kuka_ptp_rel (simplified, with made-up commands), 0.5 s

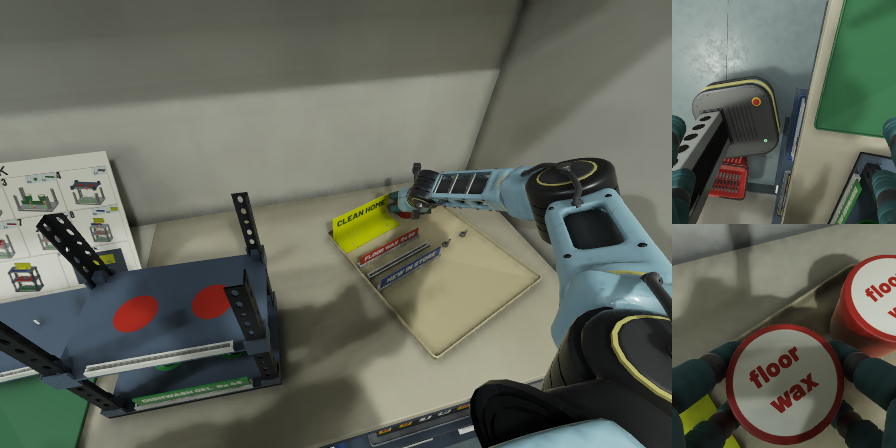R joints 78 61 -115 62 -122 28 -23, 594 -580 895, 53 -36 -77, -56 -83 -1, 42, tips 19 -29 130, 19 30 131, -19 30 131, -19 -28 131. L joints 100 101 -88 123 -81 100 14, 331 404 1105, -2 -8 -100, 99 -17 0, 112, tips 19 67 131, 19 -66 131, -19 -66 131, -19 66 131. Torso joints 782. Base. Head -32 44. Camera 123 -44 1486, 61 -38 -70, -53 -85 0

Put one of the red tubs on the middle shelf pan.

R: PTP_REL {A1 7.43, A2 8.20, A3 1.76, A4 13.64, A5 -3.22, A6 9.13, A7 -0.43}
R: GRIP(27.5)
L: PTP_REL {A1 0.02, A2 0.19, A3 0.02, A4 0.12, A5 0.01, A6 0.01, A7 -0.06}
